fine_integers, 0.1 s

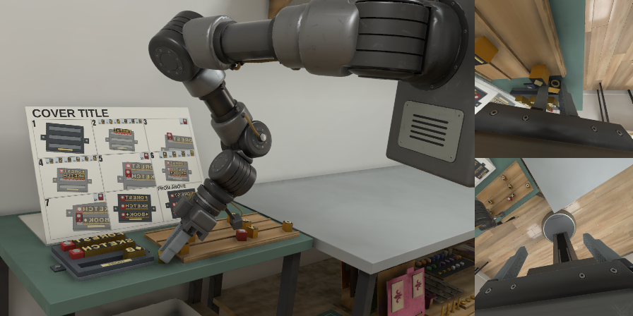R 317 8 451, 0 0 -100, 0 -100 0, 110. L 401 452 20, 9 57 -82, -99 16 0, 20. Camera -509 710 430, 90 -39 -21, -37 -92 10
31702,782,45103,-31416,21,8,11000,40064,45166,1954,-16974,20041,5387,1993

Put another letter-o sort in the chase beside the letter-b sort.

31694,785,45110,-31415,28,0,11000,40072,45181,4564,-16971,20036,5384,0
